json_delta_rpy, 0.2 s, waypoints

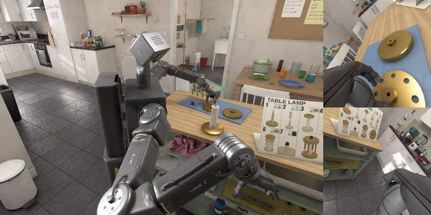R 313 -473 1024, 0 0 -100, 100 0 0, 81, tips 13 -10 103, 18 89 104, 3 90 105, -11 90 102, -24 88 86. L 582 402 883, 0 0 -100, -98 18 0, 39, tips 13 -13 105, 20 -65 105, 5 -65 105, -8 -34 55, -18 -33 49. Base. Camera 10 -772 1476, 14 88 -45, 99 -16 -1

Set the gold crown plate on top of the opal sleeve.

{"right": {"position": {"x": 0.0, "y": -0.3, "z": -0.1}}, "left": {"position": {"x": 0.0, "y": -0.3, "z": -4.7}, "rotation": {"roll": 0.1, "pitch": -0.2, "yaw": 0.0}, "thumb": {"thumb_x": 0.1, "thumb_y": 0.8, "thumb_z": 0.0}, "index": {"index_x": 0.7, "index_y": 0.4, "index_z": 0.0}, "middle": {"middle_x": -0.8, "middle_y": 0.2, "middle_z": 0.0}, "ring": {"ring_x": 0.0, "ring_y": 0.0, "ring_z": 0.1}, "little": {"little_x": 0.1, "little_y": -0.1, "little_z": -0.2}}}
